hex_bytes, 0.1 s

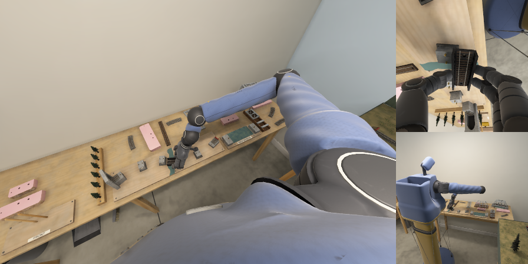R -135 748 357, -39 92 -4, 11 0 -99, 40, tips 0 -31 176, 15 32 178, -15 32 178. Base. Head -21 52. Camera 836, 0 79 61, 100 0 0

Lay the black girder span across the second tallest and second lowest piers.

7D47CB80D7F37FE7E8D5A800800800800800800800800800800800800800800
